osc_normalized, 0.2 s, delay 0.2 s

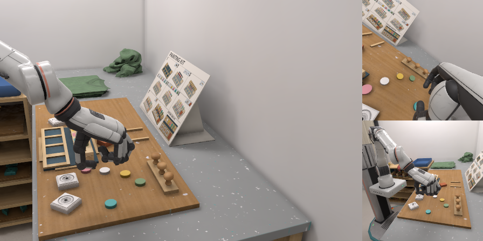R 664 -191 915, 1 1 -100, 97 22 2, 25, tips 23 34 155, 23 99 156, 8 62 106, -14 57 94, -30 55 85. Base. Camera 733 -1030 1416, 14 91 -40, 99 -14 4

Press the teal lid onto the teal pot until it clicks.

[0.025, -0.072, -0.106, 0.003, -0.011, 0.004, 0.63, 0.000, 0.000, 0.000, 0.000, 0.000, 0.000, 0.000, 0.000, 0.000, 0.000, 0.000, 0.000, 0.000, 0.000, 0.000, 0.000, 0.000, 0.000]
